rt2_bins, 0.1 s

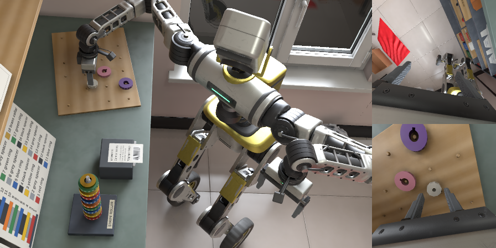R 224 -517 57, 0 -1 -100, 71 71 0, 50. L 260 338 285, 0 0 -100, 0 -100 0, 110. Base. Camera 917 488 1323, -50 -37 -78, -69 72 9

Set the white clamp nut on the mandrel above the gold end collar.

0 128 128 121 128 128 128 139 128 128 128 128 128 128 0 128 128 128
